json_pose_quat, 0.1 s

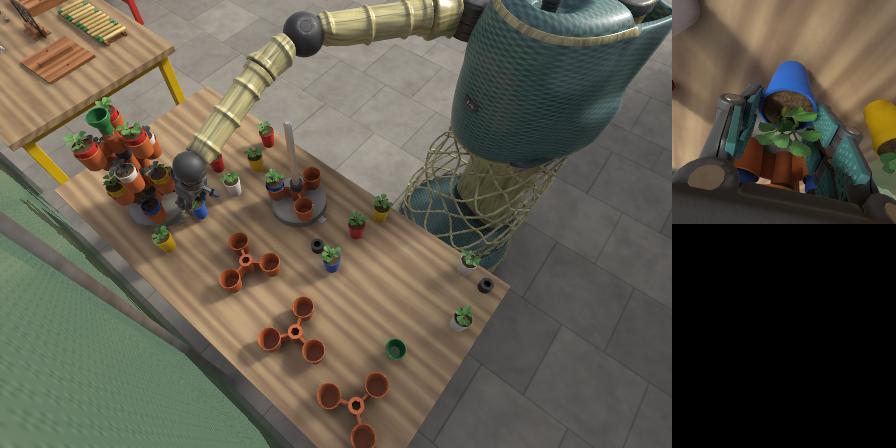R 1049 -219 86, 19 -28 -94, 84 55 0, 53. Base. Camera 958 610 1129, -23 -45 -86, -89 46 0
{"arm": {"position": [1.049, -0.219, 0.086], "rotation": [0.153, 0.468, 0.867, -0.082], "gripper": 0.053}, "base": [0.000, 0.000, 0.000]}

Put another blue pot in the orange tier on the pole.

{"arm": {"position": [1.049, -0.220, 0.112], "gripper": 0.051}}
